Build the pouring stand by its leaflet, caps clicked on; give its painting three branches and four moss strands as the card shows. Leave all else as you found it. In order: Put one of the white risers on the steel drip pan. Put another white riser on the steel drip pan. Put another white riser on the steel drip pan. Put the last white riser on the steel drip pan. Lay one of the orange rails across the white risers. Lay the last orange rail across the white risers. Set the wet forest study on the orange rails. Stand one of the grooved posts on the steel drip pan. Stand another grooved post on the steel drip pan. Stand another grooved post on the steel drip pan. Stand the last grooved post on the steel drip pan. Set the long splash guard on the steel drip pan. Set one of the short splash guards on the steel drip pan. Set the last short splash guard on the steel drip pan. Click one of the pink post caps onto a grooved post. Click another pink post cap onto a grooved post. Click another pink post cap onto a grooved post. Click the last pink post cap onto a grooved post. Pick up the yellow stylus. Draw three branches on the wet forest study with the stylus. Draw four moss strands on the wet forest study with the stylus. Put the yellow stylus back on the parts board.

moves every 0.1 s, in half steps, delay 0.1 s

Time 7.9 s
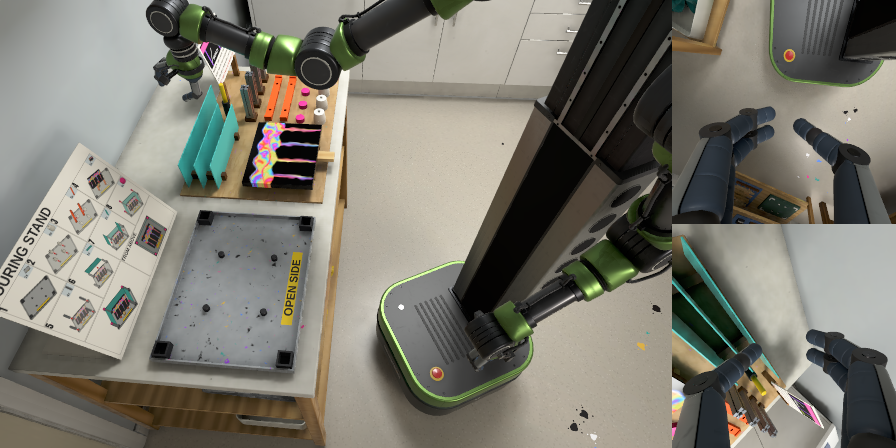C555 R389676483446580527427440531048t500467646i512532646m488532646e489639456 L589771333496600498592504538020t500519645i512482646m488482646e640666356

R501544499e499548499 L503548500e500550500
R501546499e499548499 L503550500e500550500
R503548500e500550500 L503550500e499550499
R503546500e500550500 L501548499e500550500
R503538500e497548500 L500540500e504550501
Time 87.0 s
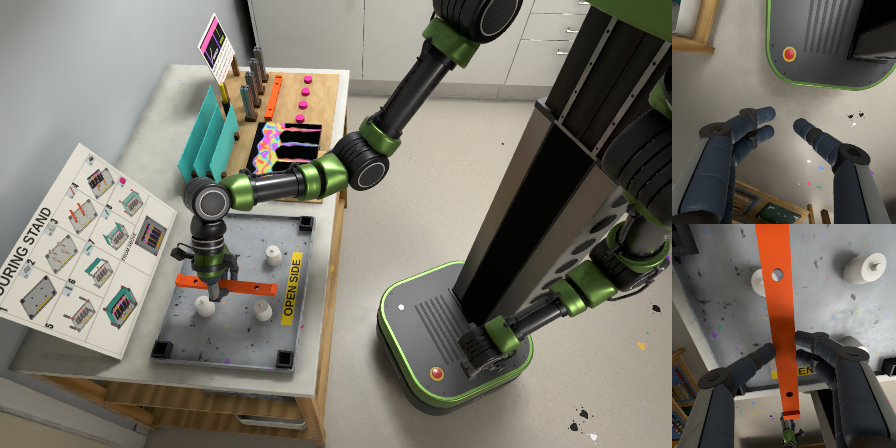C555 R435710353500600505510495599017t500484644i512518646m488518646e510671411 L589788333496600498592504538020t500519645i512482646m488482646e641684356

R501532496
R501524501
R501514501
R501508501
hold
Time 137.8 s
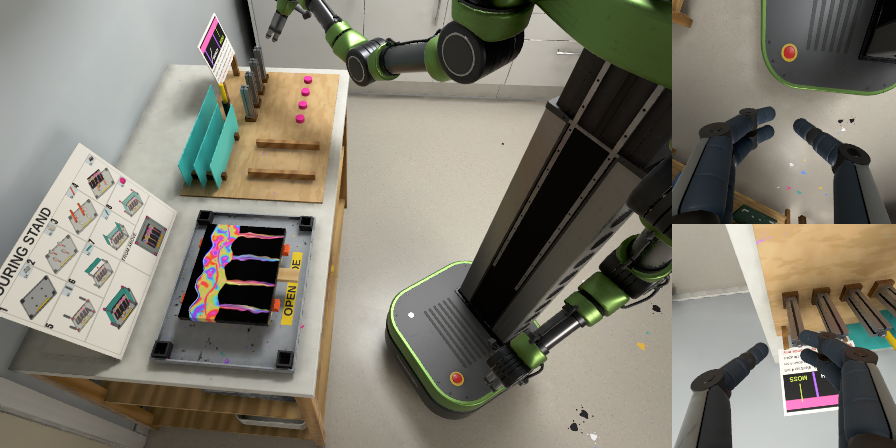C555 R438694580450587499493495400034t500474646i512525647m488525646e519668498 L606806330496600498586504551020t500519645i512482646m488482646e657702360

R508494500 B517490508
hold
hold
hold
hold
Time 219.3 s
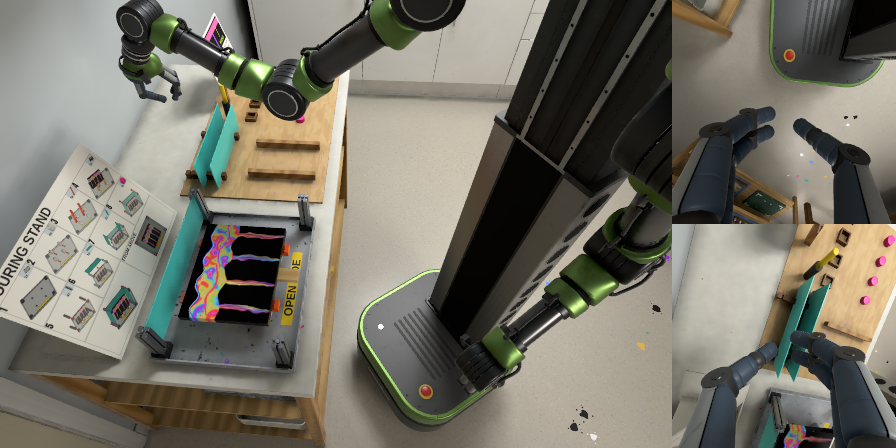C555 R387676476514596525593479528014t500484645i512515647m488515646e472647442 L581771320496600498585505552020t500519645i512482646m488482646e629667351

R573592533467566513500
R552606522478546510500
R532604512486528506500
R514582505
R507558501
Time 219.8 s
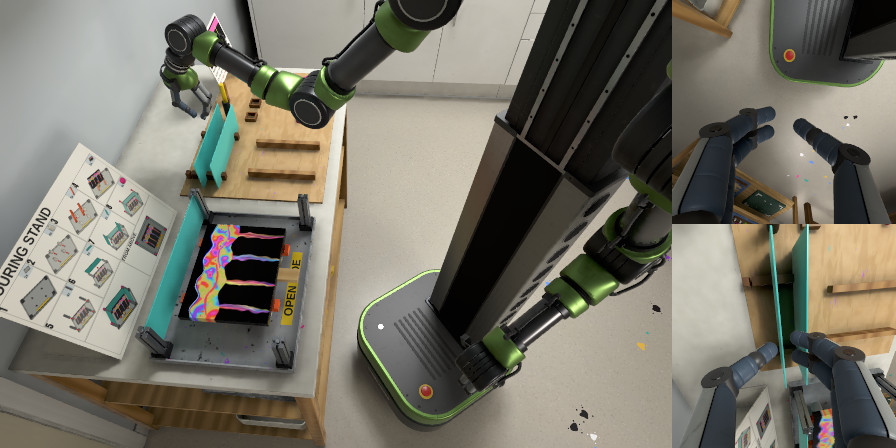C555 R399696481513599499599487493014t500484645i512515647m488515646e486657446 L581770320496600498585505552020t500519645i512482646m488482646e629667351

R503534500
R503516500501500501500
hold
hold
R501498499
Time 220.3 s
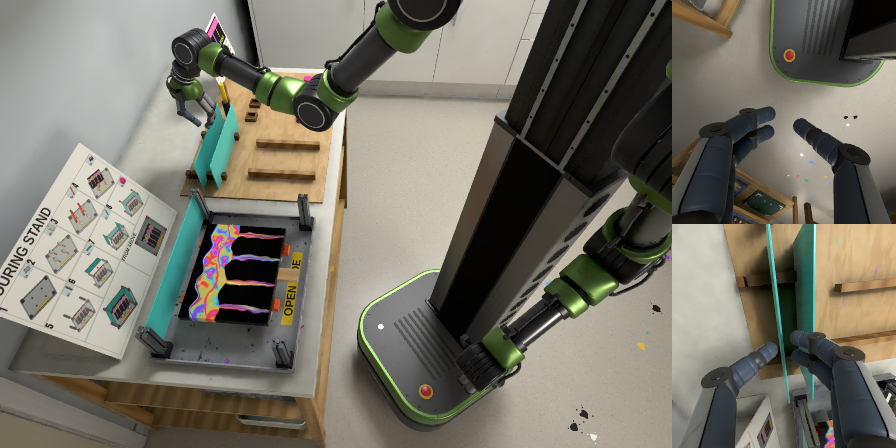C555 R399703481512599499599488492014t500484645i512515647m488515646e488659445 L581771320496600498585505552020t500519645i512482646m488482646e629667351

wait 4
R504496498
hold
hold
R503498497
hold
hold
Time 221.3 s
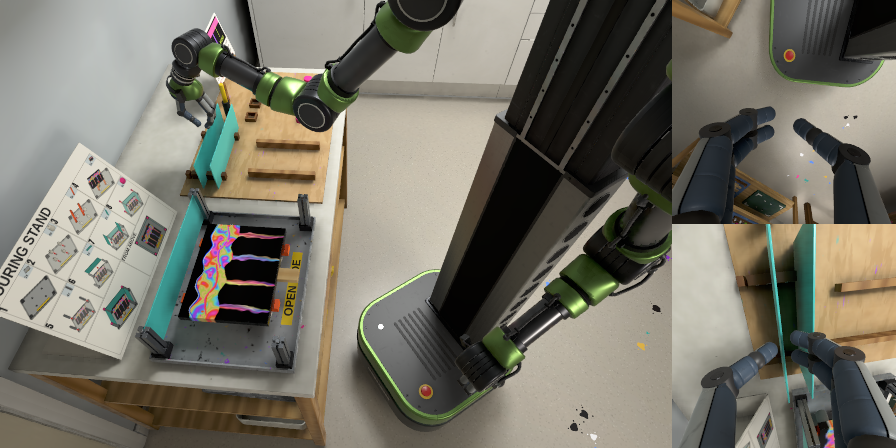C555 R399702481512599499599488492014t500484645i512515647m488515646e488659445 L581771320496600498585505552020t500519645i512482646m488482646e629667351

hold
R503510497
R503524497
R503538497
R503542497t500503500i500496500m500497500
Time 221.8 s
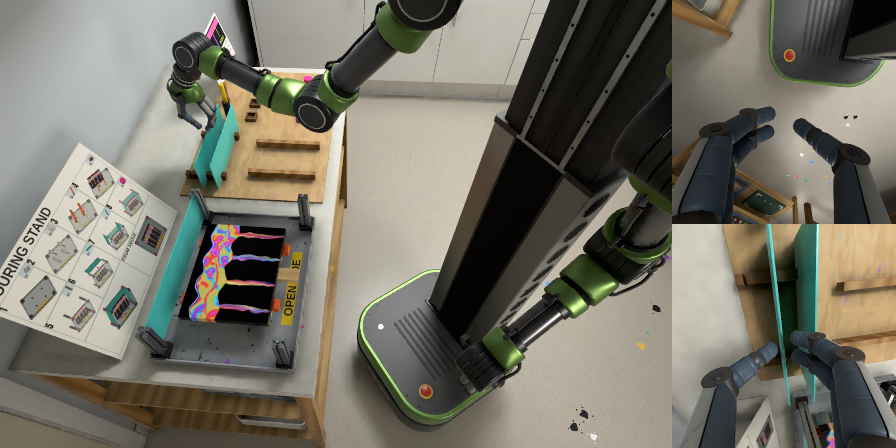C555 R399705481512599499599488492014t500484645i512515647m488515646e488659445 L581771320496600498585505552020t500519645i512482646m488482646e629667351

R503538497t500504500i500495500m500496500
R504530498t500504500i500495500
R503516500t500504500i500495500m500496500
R503506500t500504500i500495500m500496500
Rt500504500i500495500m500496500
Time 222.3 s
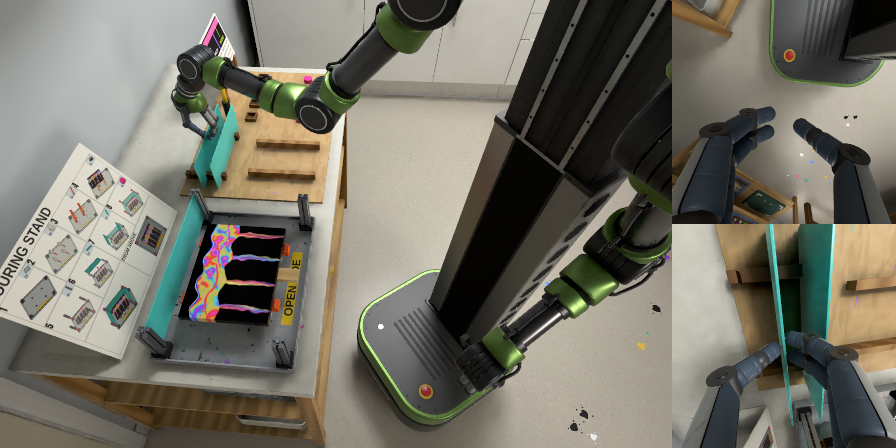C555 R399712480512599499599488492004t500489645i512510647m488511646e489660444 L581771320496600498585505552020t500519645i512482646m488482646e629667351

Rt500504500i500495499m500496500
Rt500499500i500499499m500496500
R503494500t500505498i500494498m500496499
R503478500t500518491i500485493m500487494
R503458500t500529481i500477487m500480488
R501438499t500531478i500474485m500476485
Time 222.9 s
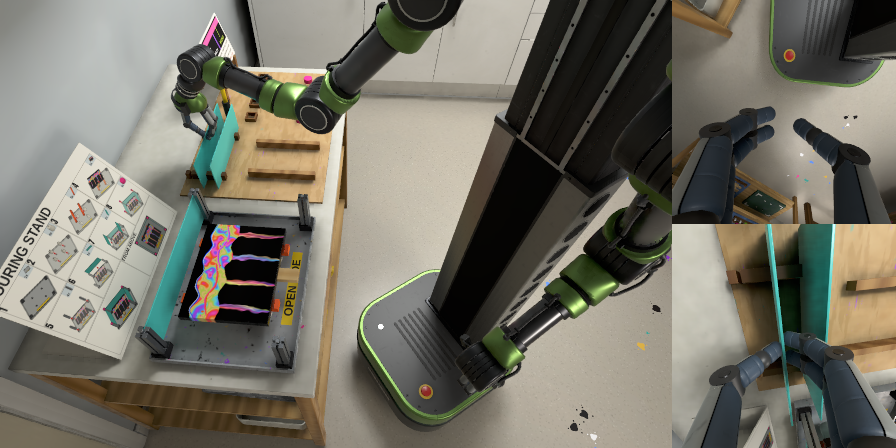C555 R400712480512599499599488492000t500491645i512506647m488507647e489660444 L581771320496600498585504552020t500519645i512482646m488482646e629667351

R502424494t500530479m500476486
R505406486500496500500t500529481
R508394473500492500500
R513388450500486500500
R517394427499480499500
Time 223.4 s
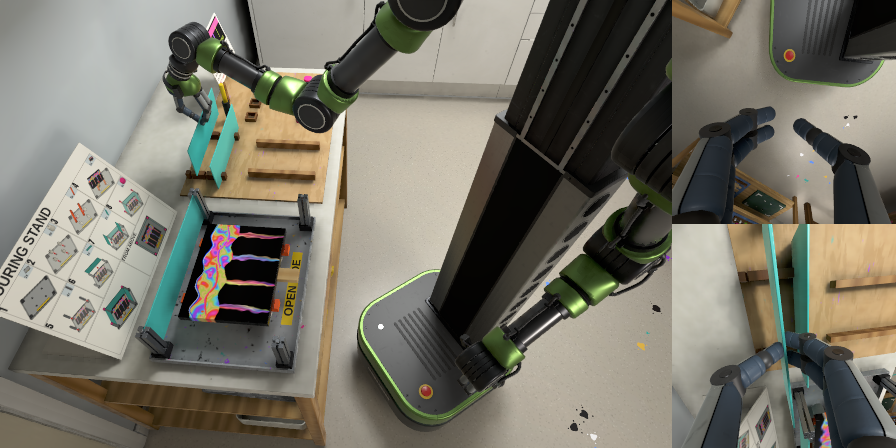C555 R400695478511599500599488494000t500493644i512506646m488507646e488659444 L581771320496600498585504552020t500519645i512482646m488482646e629667351

R523408405499472499500
R526426389500468497500
R528444378500466497500
R529460371500464497500
R529472368499462499500
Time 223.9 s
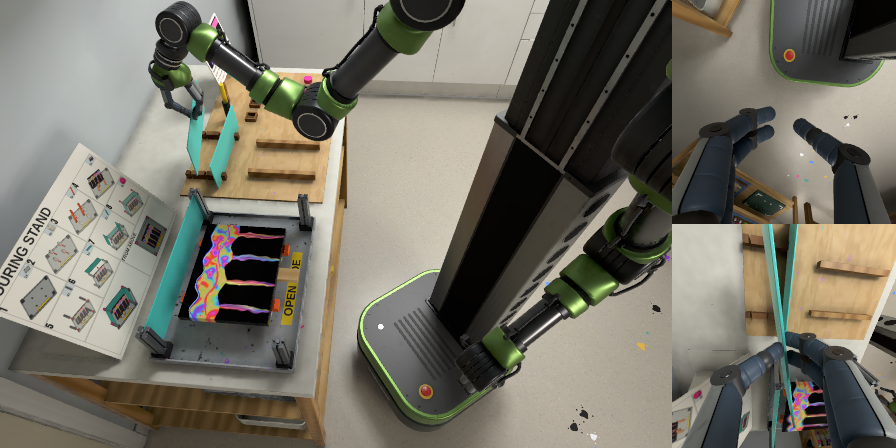C555 R404676458512599502598488514000t500493644i512506646m488507646e487660438 L581771320496600498585504552020t500519645i512482646m488482646e629667351

R530482366499462499500
R530486366499462499500
R532488365499462499500
R532490365499462499500
R530490366499462499500
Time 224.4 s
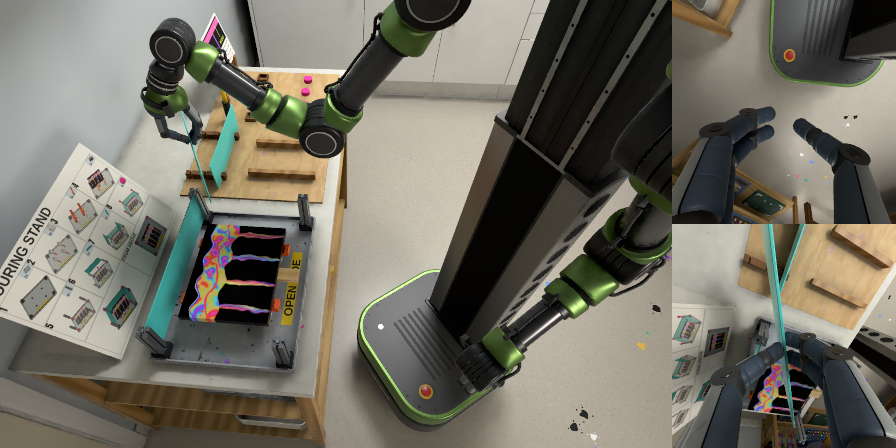C555 R411672427511599506589487543000t500493644i512506646m488507646e491664425 L581771320496600498585504552020t500519645i512482646m488482646e629667351

R532492368499460499500
R530490366500460500500
R530490366500462500500
R530490366500462500500
R530490366499462499500
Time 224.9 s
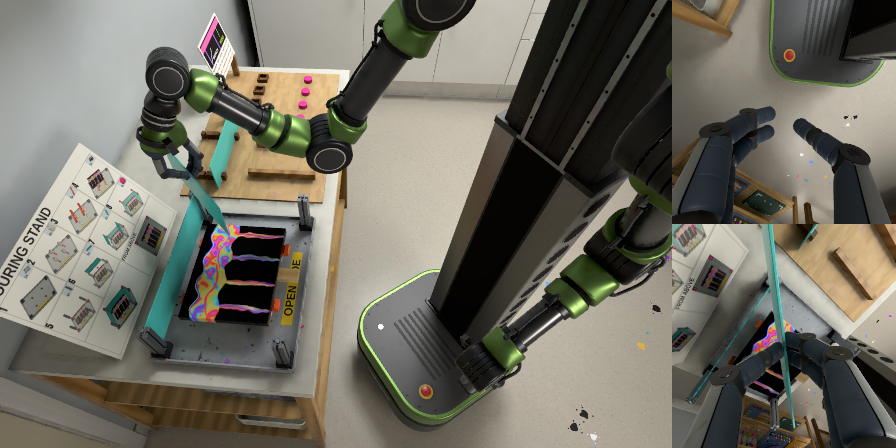C555 R417670397509599509573487568000t500493644i512506646m488507646e493664414 L581771320496600498585504552020t500519645i512482646m488482646e629667351

R530490366499462499500
R532490368499462499500
R531490369499462499500t500528482m500475485
R531492369499462499500
R529492368500462500500
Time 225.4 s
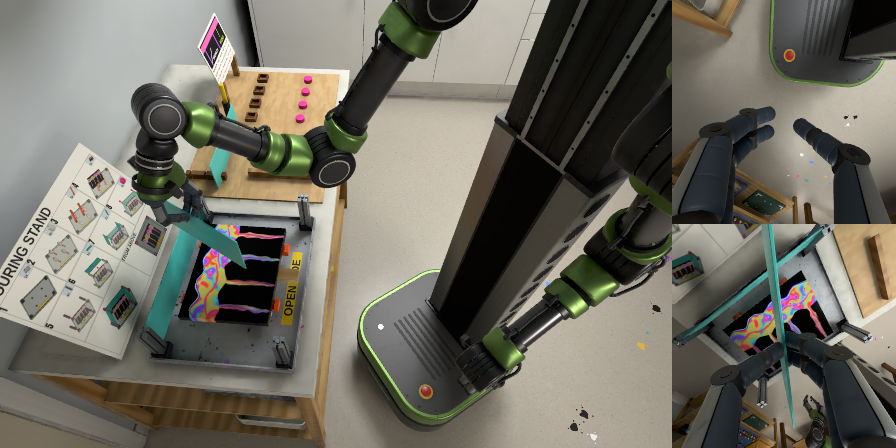C555 R423669371507599512552486584000t500493644i512506646m488507646e492662405 L581771320496600498585504552020t500519645i512482646m488482646e629667351

R530494366499462501500
R530496366499462501500
R531500369497462500500
R529506374499464499500
R527516388499468499500
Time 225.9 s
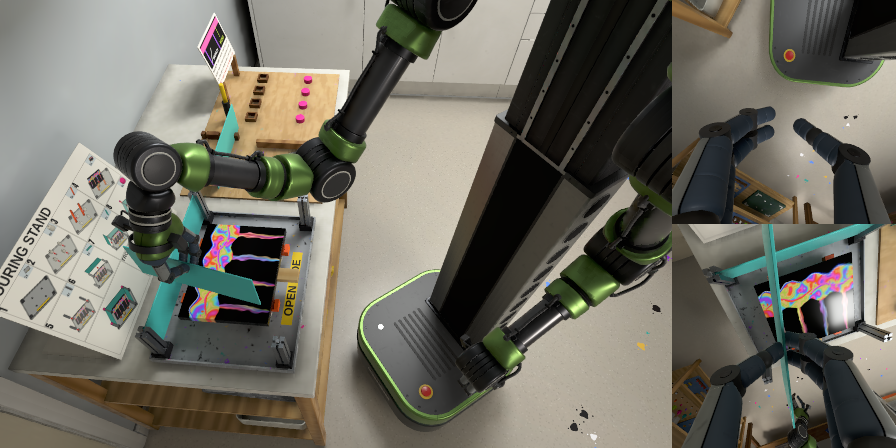C555 R429668342504599514526486596000t500493644i512506646m488507646e491657392 L581771320496600498585504552020t500519645i512482646m488482646e629667351

R523526408500474500500
R515532441499482501500
R507532471
R504530493i500473484
R503524503
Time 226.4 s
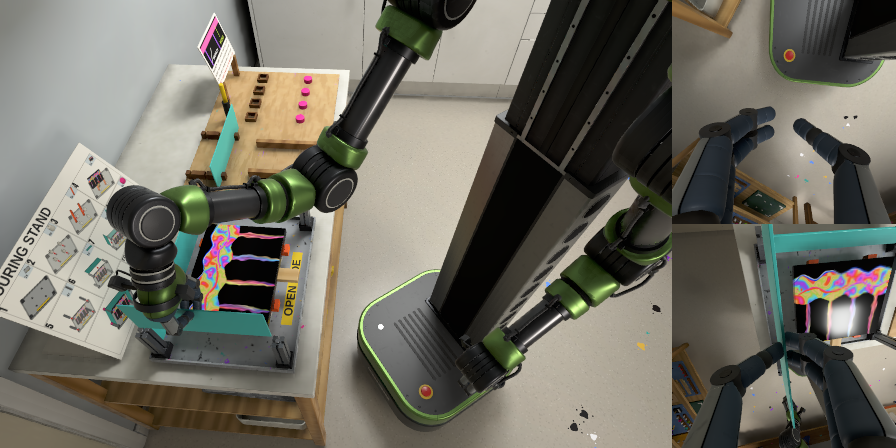C555 R433674323501599514508486599000t500493644i512506646m488507646e492654384 L581771320496600498585504552020t500519645i512482646m488482646e629667351

R501516501
hold
R501502501
hold
hold
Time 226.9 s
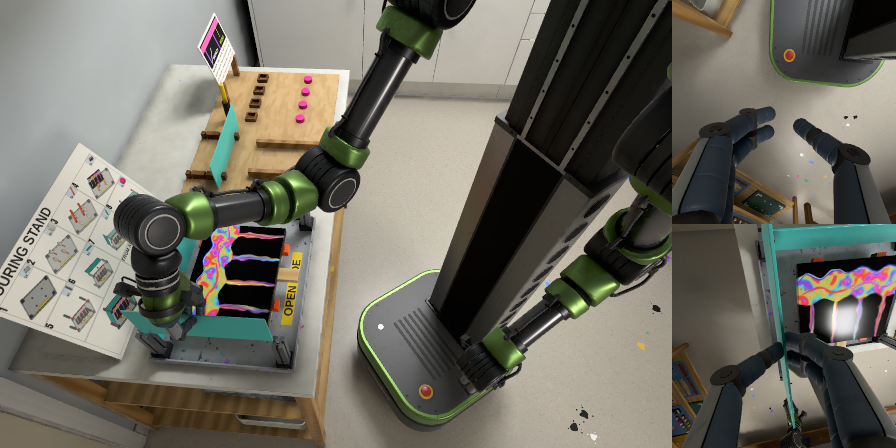C555 R433678323501599514508486599000t500493644i512506646m488507646e493655385 L581771320496600498585504552020t500519645i512482646m488482646e629667351

hold
hold
R500498503
R502500504
hold
Rt500527483
R500498503
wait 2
R503498500503500503500
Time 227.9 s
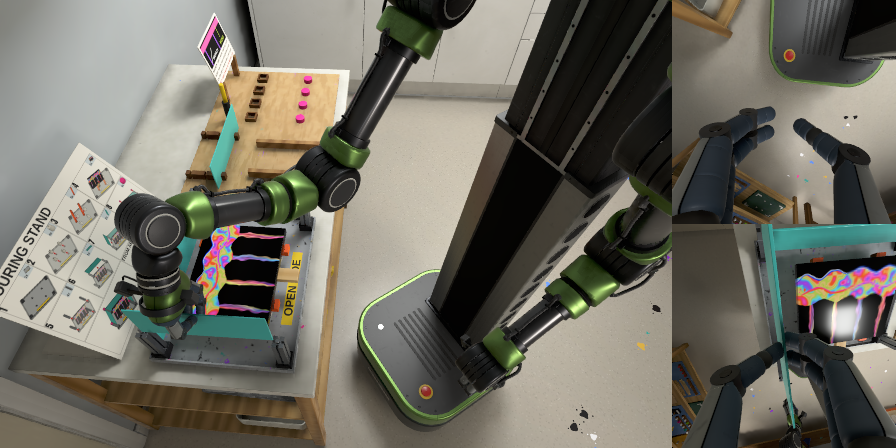C555 R433678324501599514508486599000t500493644i512506646m488507646e493655385 L581771320496600498585505552020t500519645i512482646m488482646e629667351

R504500501506500505500
R506504500506500505500
R504510501504502504500
R504512501
R503510500
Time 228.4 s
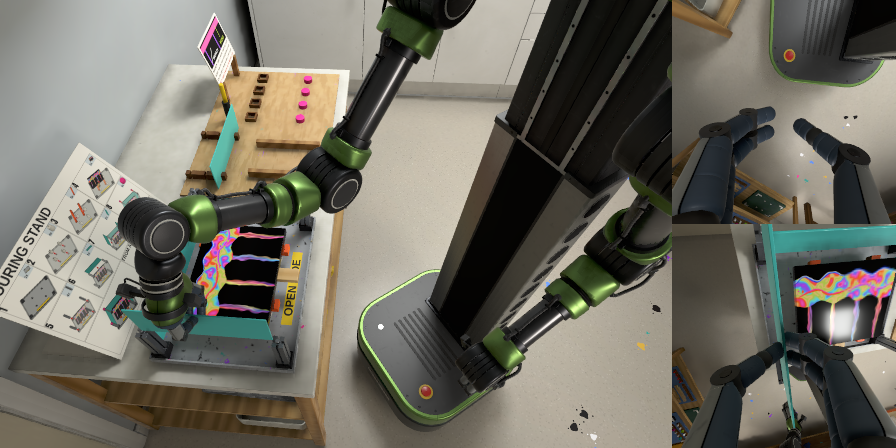C555 R433679323498599517509483598000t500493644i512506646m488507646e494656384 L581771320496600498585505552020t500519645i512482646m488482646e629667351

R501508501
R501508501
R504506501
R507504501
R504502501
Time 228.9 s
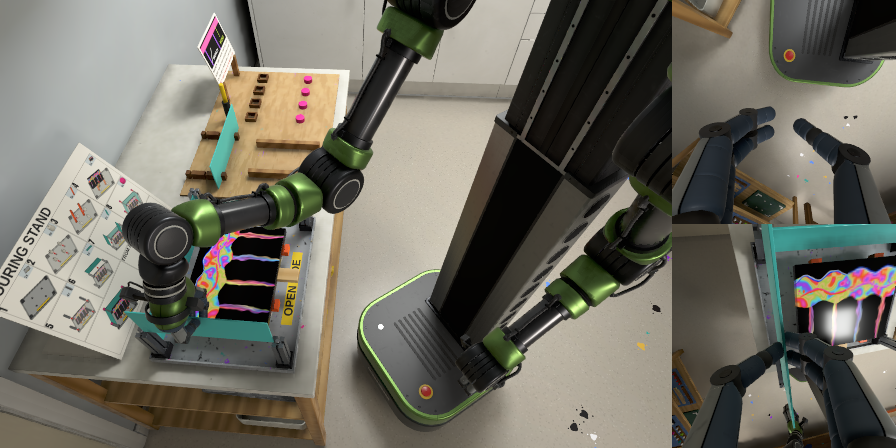C555 R433681323498598517509483598000t500493644i512506646m488507646e495656385 L581771320496600498585504552020t500519645i512482646m488482646e629667351

R503502503
R499504501500500497500m500474484
R497506503498500496500
R496508502498500496500
R496508502
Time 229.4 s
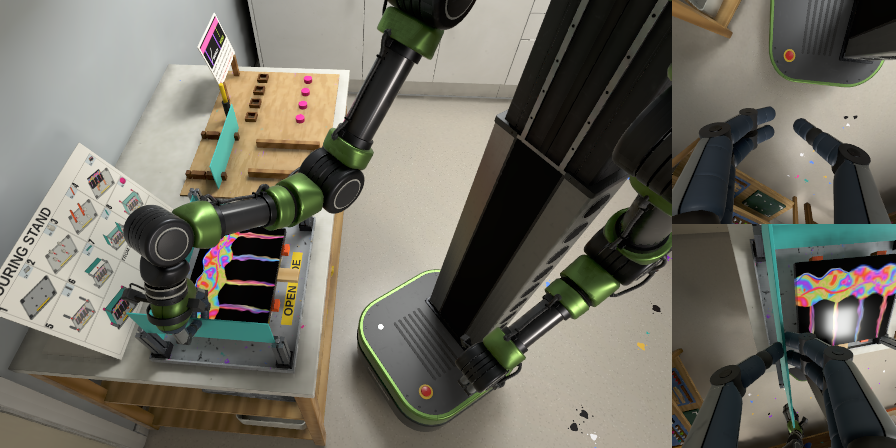C555 R433683323500599517509483598000t500493644i512506646m488507646e495656385 L581771320496600498585504552020t500519645i512482646m488482646e629667351

R499506501
hold
hold
hold
R501514501
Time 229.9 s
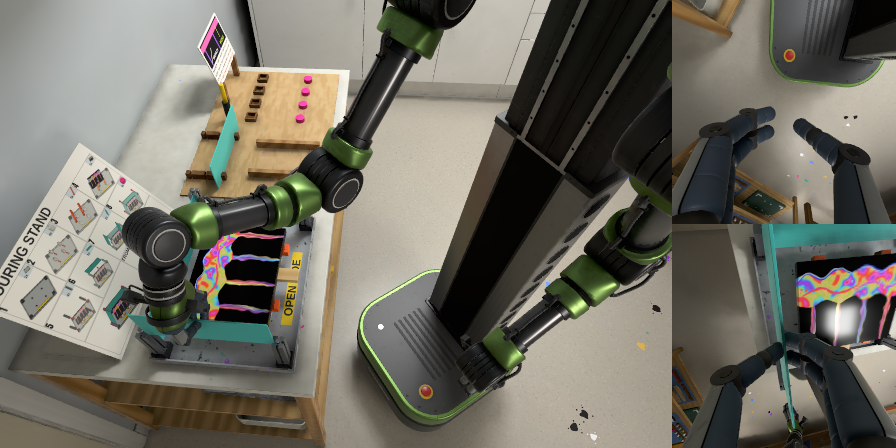C555 R433684323501599517509483598000t500493644i512506646m488507646e494656385 L581771320496600498585505552020t500519645i512482646m488482646e629667351

R501532501
R501552501
R501562501500498500500
R503568503
R503568503
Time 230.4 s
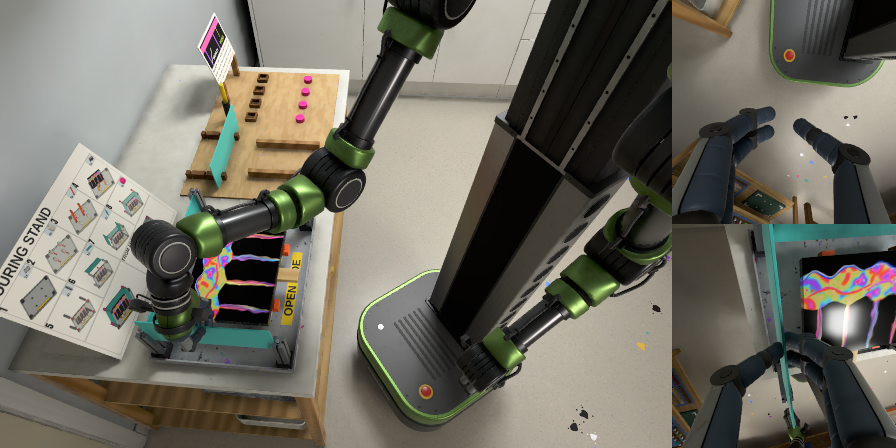C555 R433693323501599517508483598000t500493644i512506646m488507646e496658386 L581771320496600498585504552020t500519645i512482646m488482646e629667351

R501560501
R501552501
R501540501
R503530503t500526484
R501516501
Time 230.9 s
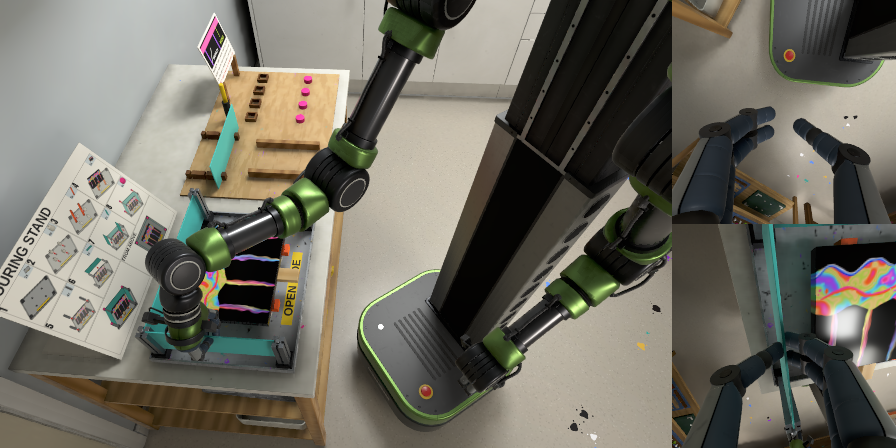C555 R433706323501599517508483598000t500493644i512506646m488507646e498660388 L581771320496600498585505552020t500519645i512482646m488482646e629667351

R501506501
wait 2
Rt500514493i500485493m500486493
Rt500499500i500499500m500499500
Rt500499500i500501500m500501500
Rt500498500i500503500m500503500
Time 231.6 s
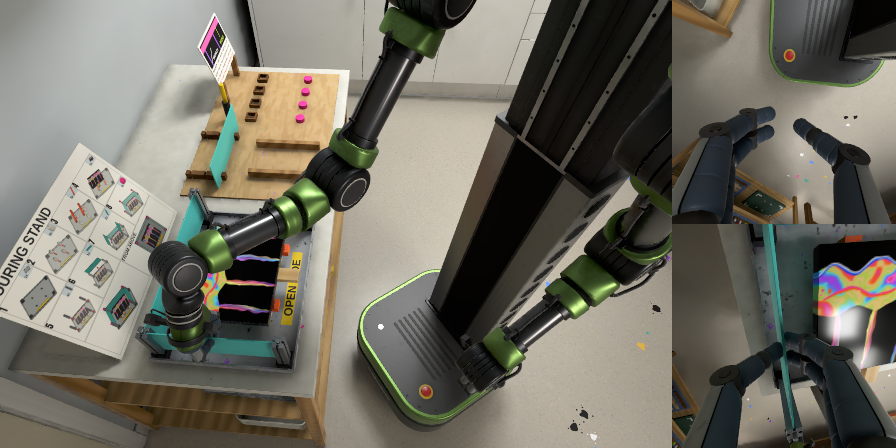C555 R433707323500599517508483598000t500492644i512506646m488507646e498660388 L581771320496600498585505552020t500519645i512482646m488482646e629667351

Rt500497500i500504500m500504500
Rt500494500i500507500m500505500
Rt500493501m500505501
Rt500496501
hold
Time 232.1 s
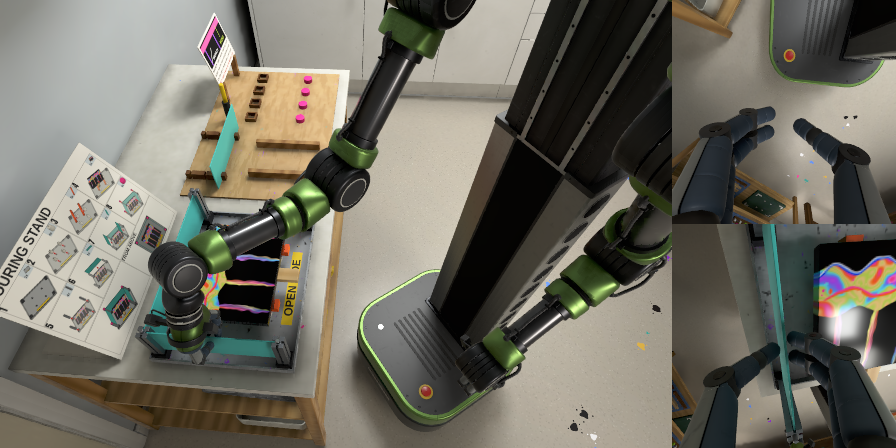C555 R433707323501599517508483598010t500486645i512513647m488512646e498660388 L581771320496600498585504552020t500519645i512482646m488482646e629667351

hold
Rm500501500
hold
R501486501
R501466501
R498444517500504503500
R497428543500512503500
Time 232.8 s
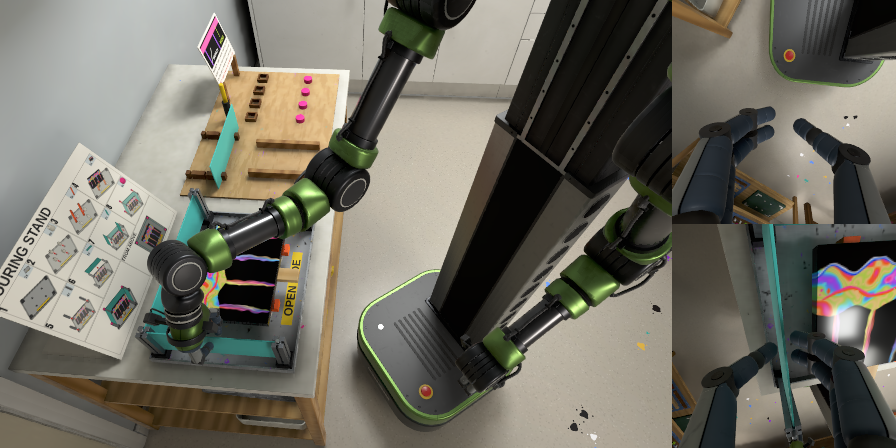C555 R433704323500599517508483598013t500484645i512515647m488515647e498660388 L581771320496600498585504552020t500519645i512482646m488482646e629667351

R492430576499522504500
R488442604500530506500
R485462623502534507500
R485474631502538507500
R484484633502538507500
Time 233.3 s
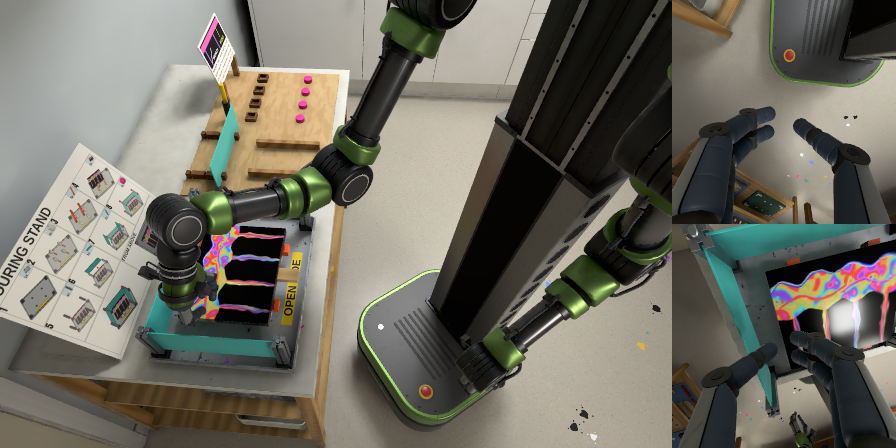C555 R430692342499599516527485595013t500484645i512515647m488515647e502665398 L581771320496600498585505552020t500519645i512482646m488482646e629667351

R482492634503538508500
R482498634505538507500
R484500636505540507500
R484500636506540508500
R485502634506538508500
